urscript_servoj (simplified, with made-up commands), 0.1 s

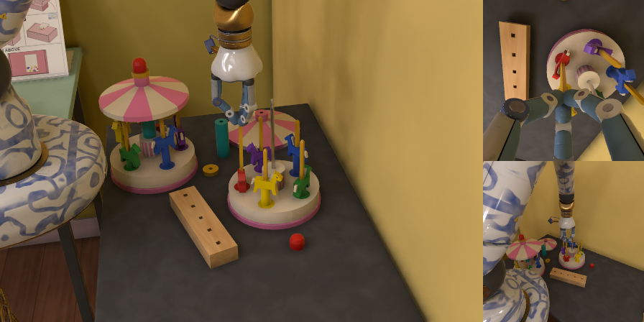R joints 25 32 40 110 -27 48 36, 490 51 201, 0 0 -100, 99 -11 0, 0, tips 0 -7 147, 6 4 147, -7 4 147. Torso joints 570. Base. Camera 339 -945 759, 12 83 -55, 98 -18 -4
servoj([0.4399, 0.5508, 0.7032, 1.9144, -0.4670, 0.8421, 0.6229])
rq_move(255)
set_thumb([0.000, -0.007, 0.147])
set_index([0.006, 0.004, 0.147])
set_middle([-0.007, 0.004, 0.147])
set_torso([0.570])
set_base([0.000, 0.000, 0.0000])

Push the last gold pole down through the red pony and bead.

servoj([0.4293, 0.5640, 0.6909, 1.9238, -0.4793, 0.8212, 0.6343])
set_thumb([0.000, -0.003, 0.145])
set_index([0.000, 0.000, 0.144])
set_middle([0.000, 0.000, 0.144])
